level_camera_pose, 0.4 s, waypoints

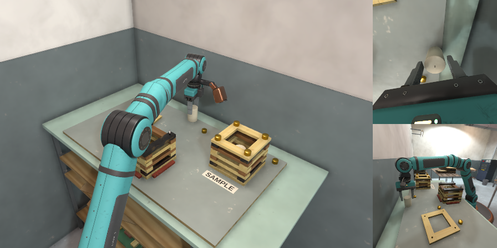R 49 710 1167, 0 100 0, 44 0 90, 59. Base. Camera 789, 1 57 82, 100 -2 0
R512678542500600500544500590059 B500500500

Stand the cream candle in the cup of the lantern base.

R512677542500600500544500590051
